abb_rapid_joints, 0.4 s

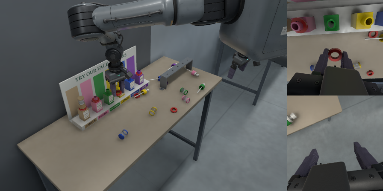R joints -29 11 -7 129 -5 -89 1, 299 -238 933, 19 -6 -98, 25 -96 11, 94. L joints 71 74 -103 104 -61 -12 130, 366 431 948, 0 0 -100, 21 -98 0, 35. Torso joints 579. Base. Camera -517 669 1611, 73 -31 -60, -39 -92 0
T_ROB_R: MoveAbsJ [-28.7,10.5,-7.1,128.7,-4.7,-88.7,1.2], vmax, fine, tool0;
T_ROB_R: g_MoveTo 94.0;
T_ROB_L: MoveAbsJ [71.4,73.5,-103.3,104.4,-60.8,-12.5,130.5], vmax, fine, tool0;
T_ROB_L: g_MoveTo 34.5;
Set_torso [579.1];
Set_base [0.0,0.0,0.0];

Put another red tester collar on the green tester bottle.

T_ROB_R: MoveAbsJ [-28.8,10.4,-6.9,129.0,-4.7,-88.9,1.0], vmax, fine, tool0;
T_ROB_L: MoveAbsJ [75.8,67.5,-104.8,89.9,-62.1,-5.3,127.6], vmax, fine, tool0;
T_ROB_L: g_MoveTo 24.5;
Set_torso [577.4];
